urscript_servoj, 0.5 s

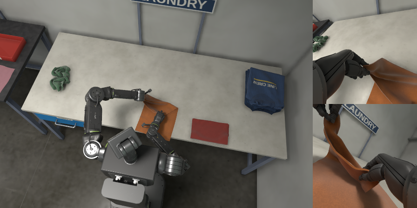R joints 11 17 -52 100 -56 -65 95, 523 -69 846, 68 2 -74, 70 -33 63, 1, tips 13 32 106, 18 46 107, 3 45 107, -11 38 103, -23 40 92. L joints 100 20 -121 93 68 -66 137, 577 67 938, 6 -33 -94, -65 -73 21, 0, tips 12 -36 105, 23 -42 106, 3 -38 104, -10 -38 102, -23 -40 92. Torso joints 755. Base. Camera -220 -154 2467, 45 6 -89, 18 -98 2
servoj([0.1933, 0.2927, -0.9039, 1.7392, -0.9822, -1.1283, 1.6502]) # right
rq_move(252) # right
set_thumb([0.013, 0.032, 0.106]) # right
set_index([0.018, 0.046, 0.107]) # right
set_middle([0.003, 0.045, 0.107]) # right
set_ring([-0.011, 0.038, 0.103]) # right
set_little([-0.023, 0.040, 0.092]) # right
servoj([1.7513, 0.3464, -2.1129, 1.6166, 1.1854, -1.1499, 2.3827]) # left
rq_move(255) # left
set_thumb([0.012, -0.036, 0.105]) # left
set_index([0.023, -0.042, 0.106]) # left
set_middle([0.003, -0.038, 0.104]) # left
set_ring([-0.010, -0.038, 0.102]) # left
set_little([-0.023, -0.040, 0.092]) # left
set_torso([0.755])
set_base([0.000, 0.000, 0.0000])

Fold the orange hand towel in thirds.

servoj([0.2594, 0.4492, -0.8987, 1.8806, -0.7033, -1.0527, 1.4217]) # right
rq_move(253) # right
set_thumb([0.016, 0.062, 0.093]) # right
set_index([0.016, 0.029, 0.100]) # right
set_middle([0.004, 0.034, 0.102]) # right
servoj([1.7516, 0.3467, -2.1130, 1.6175, 1.1851, -1.1501, 2.3831]) # left
set_thumb([0.015, -0.057, 0.096]) # left
set_index([0.017, -0.031, 0.101]) # left
set_middle([0.004, -0.035, 0.103]) # left
